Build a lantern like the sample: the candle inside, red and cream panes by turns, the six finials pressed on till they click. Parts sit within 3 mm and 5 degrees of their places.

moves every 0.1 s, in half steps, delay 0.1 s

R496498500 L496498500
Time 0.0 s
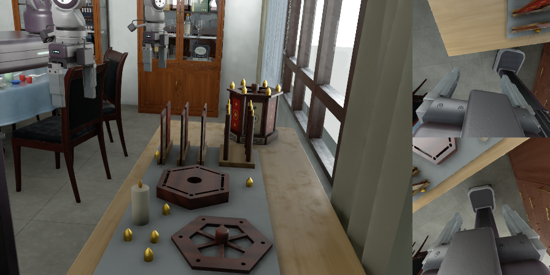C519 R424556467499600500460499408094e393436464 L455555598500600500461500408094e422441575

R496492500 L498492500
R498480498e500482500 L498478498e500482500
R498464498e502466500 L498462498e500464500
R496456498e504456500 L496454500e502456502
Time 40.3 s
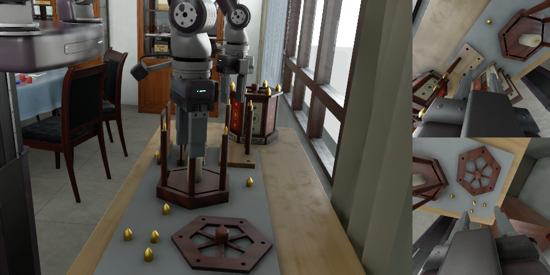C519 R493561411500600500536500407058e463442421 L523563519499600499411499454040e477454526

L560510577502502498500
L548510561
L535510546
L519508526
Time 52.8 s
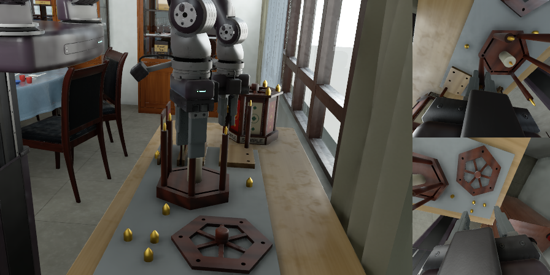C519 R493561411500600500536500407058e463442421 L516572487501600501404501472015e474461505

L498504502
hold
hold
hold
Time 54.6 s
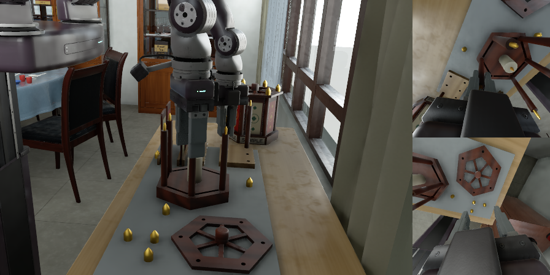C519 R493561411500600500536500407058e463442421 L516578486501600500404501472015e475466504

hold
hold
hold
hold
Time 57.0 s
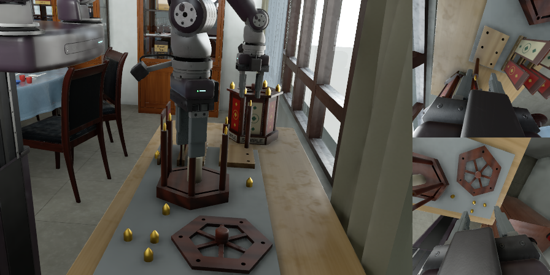C519 R493561412500600500536500407058e463442421 L537566547499600499401499489040e483465542

L503502512502500498500
hold
hold
L496500500
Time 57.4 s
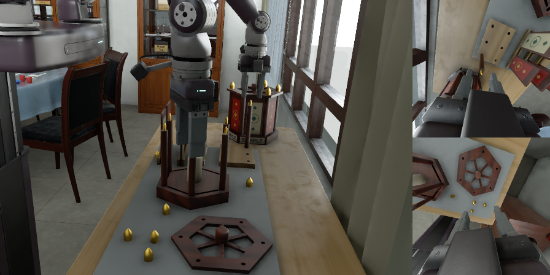C519 R493561412500600500536500407058e463442421 L539567552500600500401500490040e484467545

hold
L498502500
L498516500
L496534500
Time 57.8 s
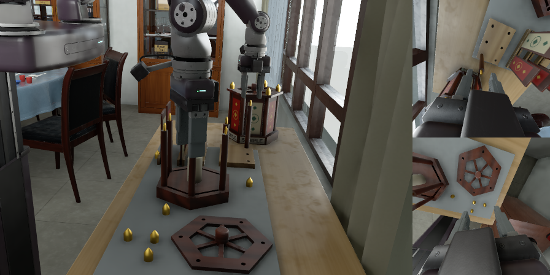C519 R493561412500600500536500407058e463442421 L539567552500600500401500490040e484467545

L496550500
L496556500
L496550500
L498536500
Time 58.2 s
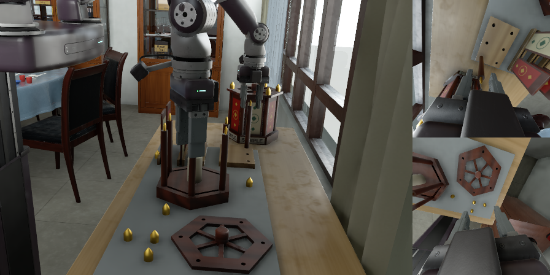C519 R493561412500600500536500407058e463442421 L539577552500600500401500490040e486475545

L498518500
hold
hold
L496498500500500498468
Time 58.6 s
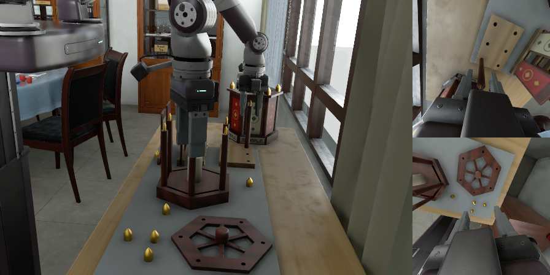C519 R493561412500600500536500407058e463442421 L539582552500600500401500490040e486479545

hold
hold
hold
hold
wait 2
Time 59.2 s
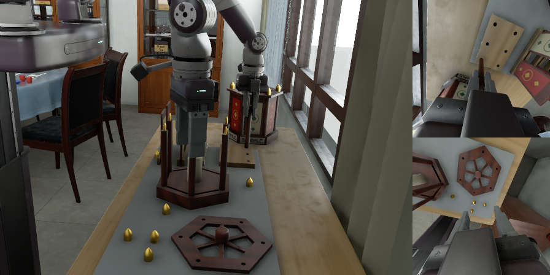C519 R493561412500600500536500407058e463442421 L539582552501600500401501490015e486479545

hold
L498496498
hold
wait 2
L498478500
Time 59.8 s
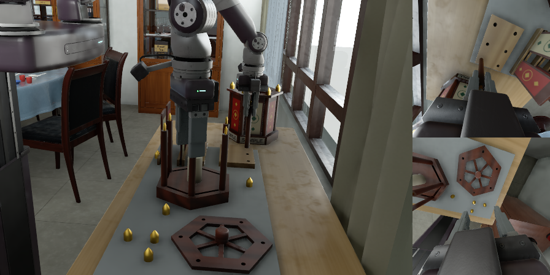C519 R493561412500600500536500407058e463442421 L539582551501600500401501490015e486478544

L494460495500500500500
L482458478
L464470456500500502500
L447480434
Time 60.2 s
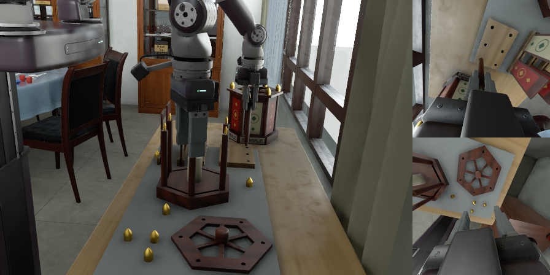C519 R493561412500600500536500407058e463442421 L537576548501600501401501490015e485472543

L438484419
L433488412
L429490410
L429494412
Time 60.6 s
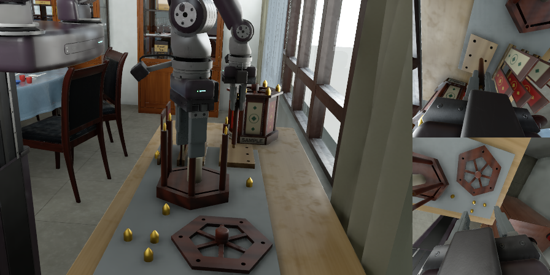C519 R493561411500600500536500407058e463442421 L524573532501600501401501490015e481462534

L431494412
L431494412
L431494412
L434494417
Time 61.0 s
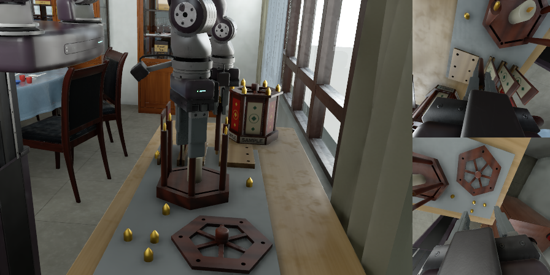C519 R493561411500600500536500407058e463442421 L510572514501600501401501490015e475456522

L440496423
L452500439
L464506458
L482508478
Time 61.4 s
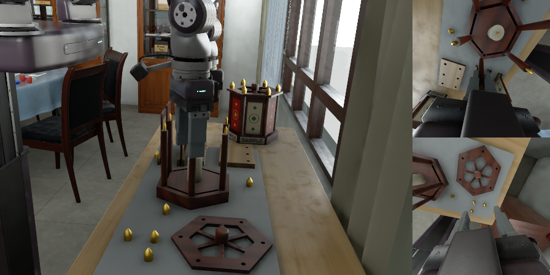C519 R493561411500600500536500407058e463442421 L500571500500600501401500490015e469453512

L493506493
L498502500
hold
hold
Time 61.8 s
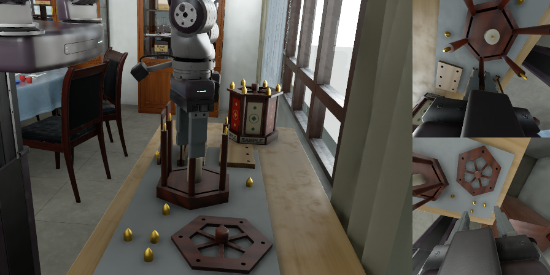C519 R493561411500600500536500407058e463442421 L498573497500600500401500490015e469453510

L498498502
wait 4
L498500504
hold
hold
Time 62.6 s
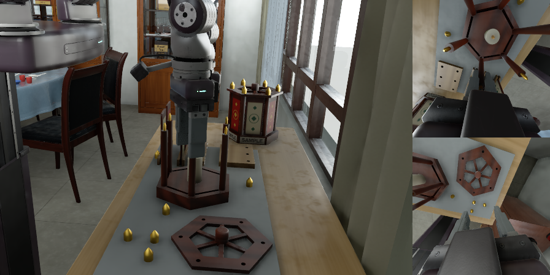C519 R493561411500600500536500407058e463442421 L498573497500600500401500490015e469454510

hold
L498500502
L498504502498498498500
L498508502
L498510502
L498510502
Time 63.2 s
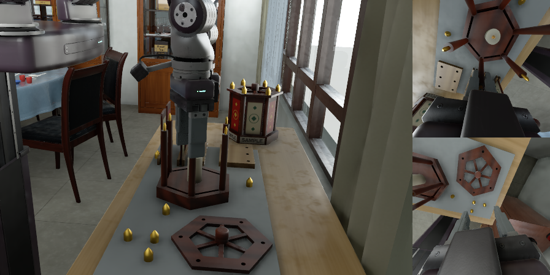C519 R493561411500600500536500407058e463442421 L498574497501600499401501489015e469454510

L498508502
L496508502
L498508502
L498508502
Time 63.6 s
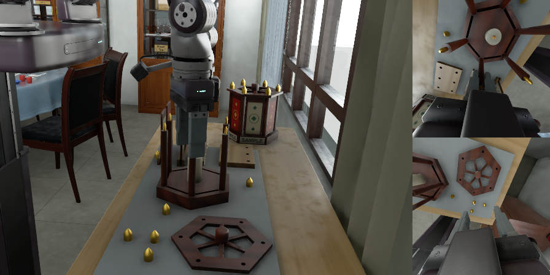C519 R493561411500600500536500407058e463442421 L498576497501600499401501489015e470456510

L498508502
L498508502
L498504502
L498502502500500500521
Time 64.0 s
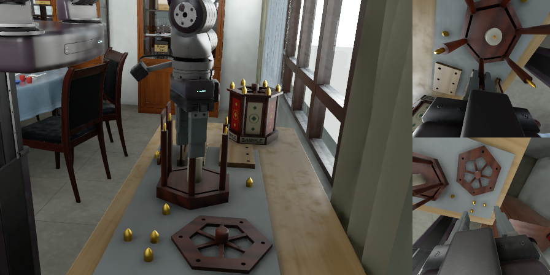C519 R493561411500600500536500407058e463442421 L498578497501600499401500489015e470458509

hold
hold
hold
hold
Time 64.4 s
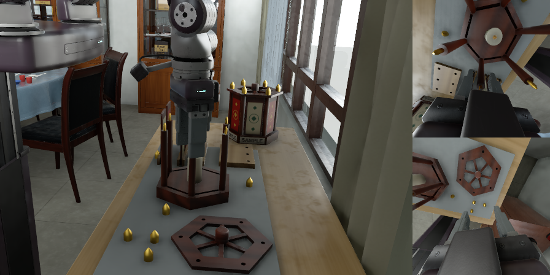C519 R493562411500600500536500407058e463442421 L498579497500600500401500489036e471458509

hold
L498474502500502500500
L498452504500504500500
L496444516500506500500
L494450534500510500494
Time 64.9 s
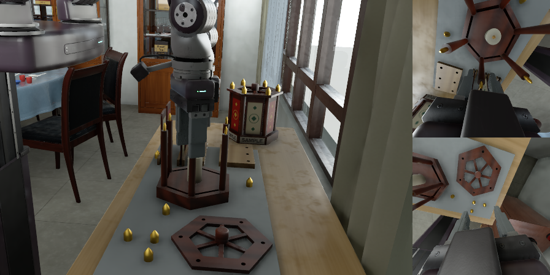C519 R493562411500600500536500407058e463442421 L498574498501600499400501490036e469454510

L498462560500514500500
L499478582502518500500
L504500593502518500500
L511514588502514500500
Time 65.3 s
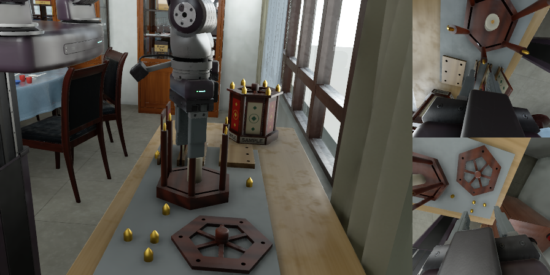C519 R493561411500600500536500407058e463442421 L498566508501600500400501500030e467447518

L511522570502508500500
L509524547
L505518525
L501508508
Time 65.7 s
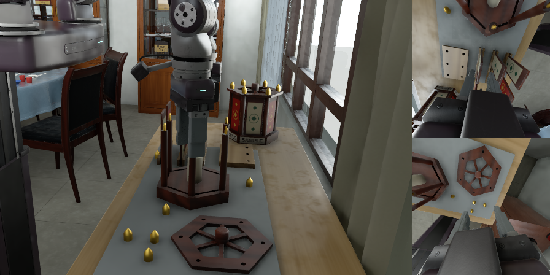C519 R493561412500600500536500407058e463442421 L500570523500600500400500507030e471450527

hold
L498500500500502498500
hold
hold
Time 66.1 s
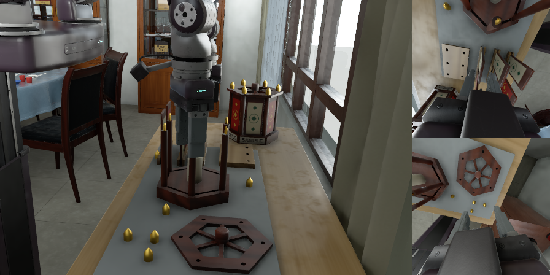C519 R493561411500600500536500407058e463442421 L501572524501600500400501507030e471451527

L498518500
L498538498
L498554498
L498558500498500500500
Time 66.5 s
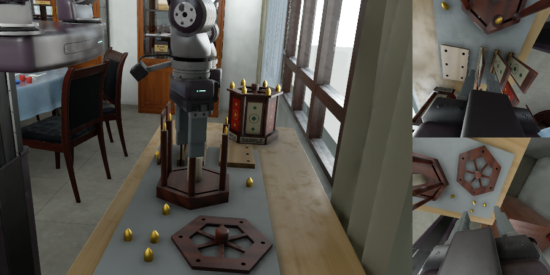C519 R493561411500600500536500407058e463442421 L501576524501600500400501507030e473454527

L498552500
L498540502
L498520502
hold
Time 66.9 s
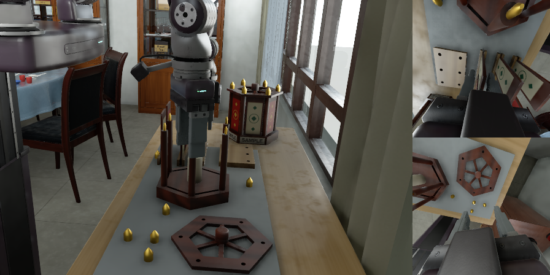C519 R493561411500600500536500407058e463442421 L501587523501600500400501507030e477464527

L498498500
L498498500500500498470
hold
L500498500500500500500
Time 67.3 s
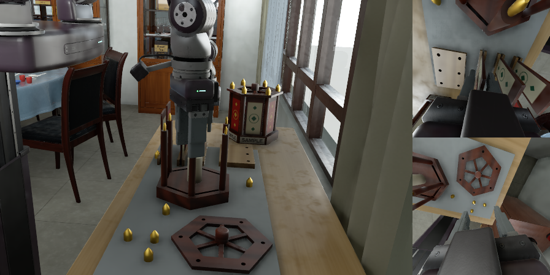C519 R493561411500600500536500407058e463442421 L501588523501600500400501507015e477465526

hold
hold
hold
L498498502
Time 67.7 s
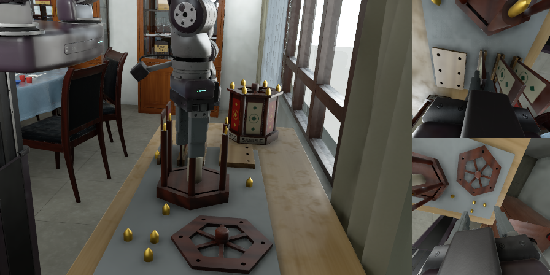C519 R493561411500600500536500407058e463442421 L501588523501600500400501507009e477465526

L498496502
L498480502
L500462500
L500448496
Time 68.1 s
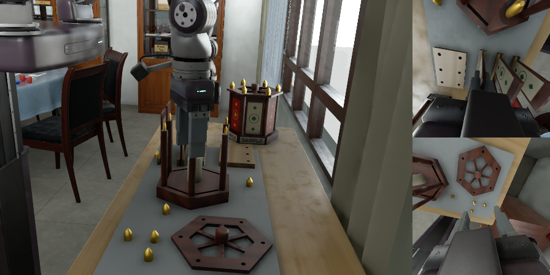C519 R493561411500600500536500407058e463442421 L501585523501600500400501507009e477463527

L501438490
L507424477500502500500
L510416461500506502500
L514412447500514502500
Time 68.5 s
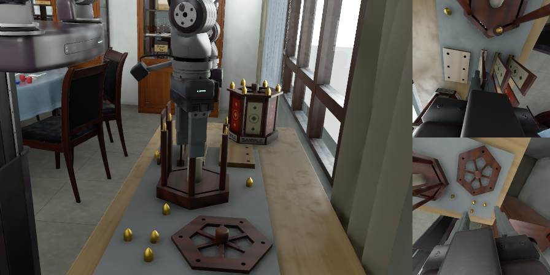C519 R493561412500600500536500407058e463442421 L502574521502600500400502508009e472453525

L514412441500524502500
L515412435500532502500
L513416431500536502500
L512422425500536502500
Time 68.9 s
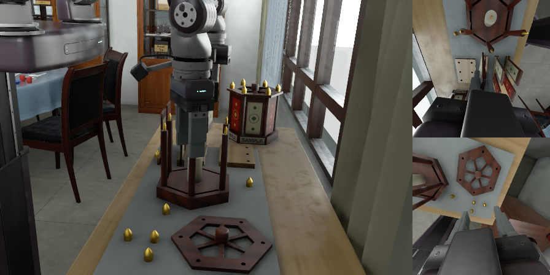C519 R493561411500600500536500407058e463442421 L505554507501600500403501526009e465442520

L511428419500538502500
L506438410500538502500
L502450404498538500500
L497470397498538500500
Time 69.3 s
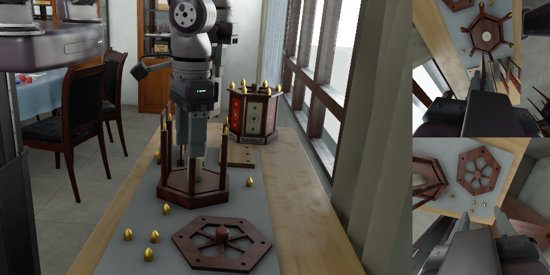C519 R493561411500600500536500407058e463442421 L507540490501600501414500551009e460436513

L493486395498538500500
L487504398498538502500
L486520406498536500500
L488534422498530500500
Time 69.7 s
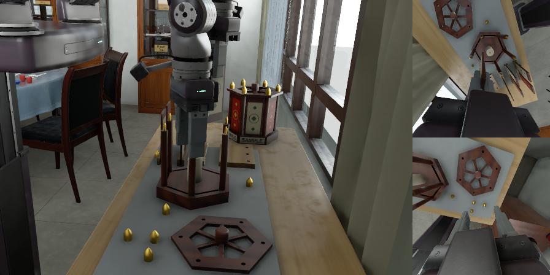C519 R493561411500600500536500407058e463442421 L506537471500600501428500569009e459439502

L492546445498526500500
L495564469498526500500
L499582486498528500500
L500596498498524500500
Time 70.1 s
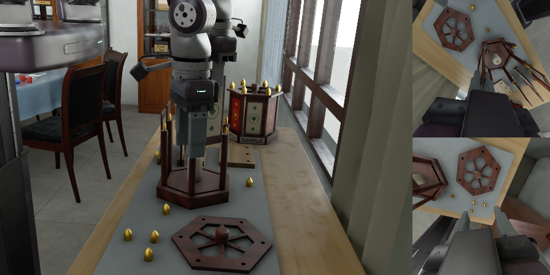C519 R493561411500600500536500407058e463442421 L505549458500600500446500584009e461449493

L500602502498518498500
L500598504498512498500
L498586504
L498566504
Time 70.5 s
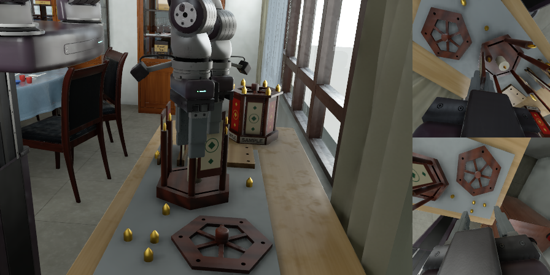C519 R493561411500600500536500407058e463442421 L506569457500600500456500590009e465462490

L498550504
L498530504
L498516504
hold
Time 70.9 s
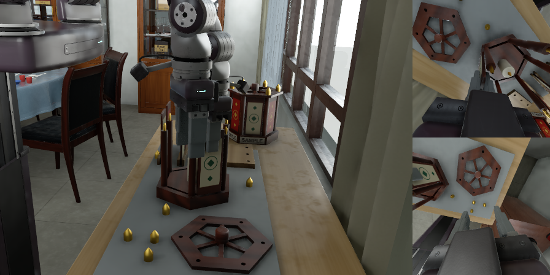C519 R493561411500600500536500407058e463442421 L506578457501600499456501590009e467471488

hold
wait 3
L495500506
L495500508496500498500
L493500511496500498500
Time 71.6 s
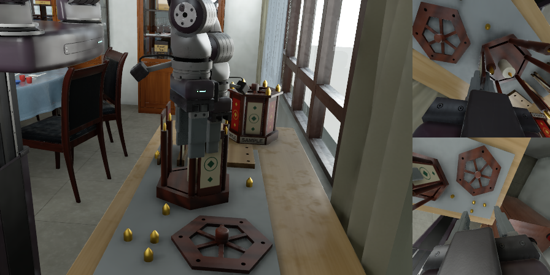C519 R493562411500600500536500407058e463442421 L505579457501600499456502590009e467471488

L493502513496500498500
L495502513496500498500
L493502513496500496500
L493502513498500496500
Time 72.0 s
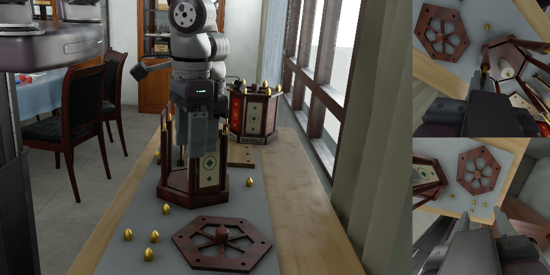C519 R493561411500600500536500407058e463442421 L505579459503600495456506590009e467468490

L491502513499500494500
L491504511499500494500
L491506509
L493510507
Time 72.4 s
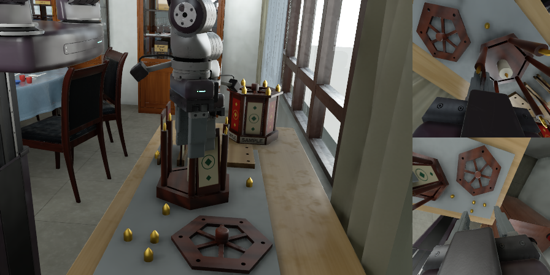C519 R493561411500600500536500407058e463442421 L503579461508599492456511589009e466466491

L493512507502500500500
L491512507
L489512509504500498500
L489512511
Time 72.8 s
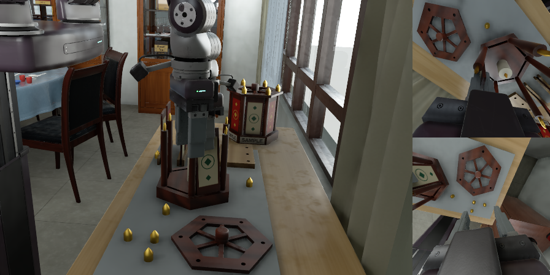C519 R493561411500600500536500407058e463442421 L503579461509599491456512589010e466466491

L489512513
L489512513
L487512509
L487514507506502505500
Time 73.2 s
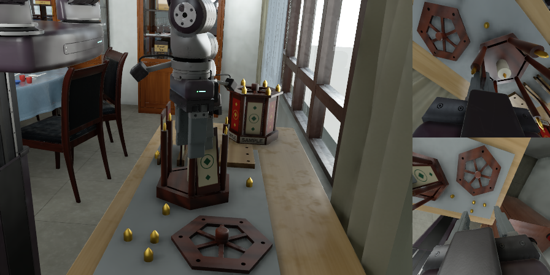C519 R493562411500600500536500407058e463442421 L503579462510599491456513589010e465465492

L492516503505502507500
L498498502500500500500
hold
hold
